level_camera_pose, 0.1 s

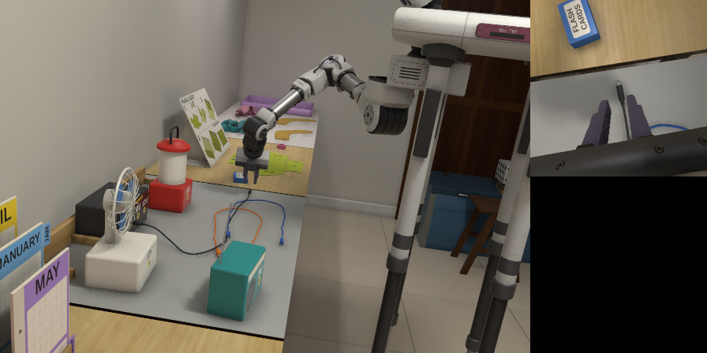R 6 529 1737, 1 90 43, 100 1 -4, 24. Base. Camera 1367, 3 28 96, 99 -11 0
R502632684501590543600501496024 B500500500

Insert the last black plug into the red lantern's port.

R503632686502590543600501494024
